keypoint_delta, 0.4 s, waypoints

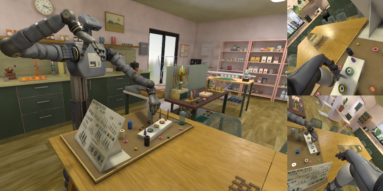R -273 36 840, 0 100 0, 100 0 -4, 96, tips 15 -12 123, 21 106 124, 4 106 125, -13 107 122, -28 104 102. L 77 426 1052, -1 100 0, -35 0 94, 2, tips 16 -37 124, 24 -53 125, 6 -55 126, -10 -42 56, -22 -42 51. Base. Camera 1361, 1 27 96, 100 -3 0

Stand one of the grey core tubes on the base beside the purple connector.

R500500500 L489514467502500495499500504t500492498i499504498m500505498r500500500l501501501
